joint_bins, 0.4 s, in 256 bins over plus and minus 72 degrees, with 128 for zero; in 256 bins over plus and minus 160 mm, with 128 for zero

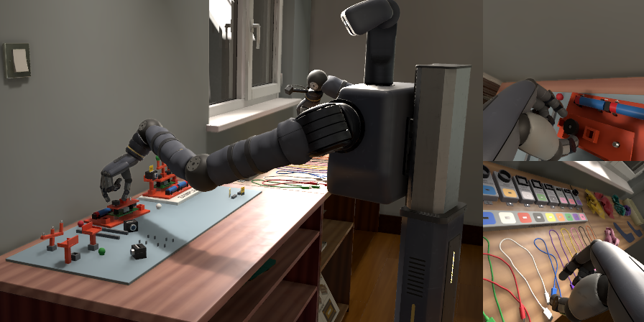R joints 64 66 -45 93 47 -92 49, 572 -498 211, -4 -8 -100, 81 -59 1, 13, tips 15 27 124, 15 66 126, 7 44 74, -10 40 66, -22 39 60. L joints 63 14 -37 53 5 -93 70, 728 277 83, 0 -1 -100, -57 -82 0, 18, tips 15 -24 125, 15 -70 126, 7 -43 74, -9 -41 64, -21 -38 58. Torso joints 609. Base. Camera -587 1343 551, 61 -77 -21, -78 -62 2

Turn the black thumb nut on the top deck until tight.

128 128 128 128 128 128 128 32 128 128 128 128 128 128 128 128 128 128 128 128 128 128 128 128 127 128 125 127 129 130 48 128 128 128 128 128 128 128 128 128 128 128 129 128 128 128 128 128 128 128
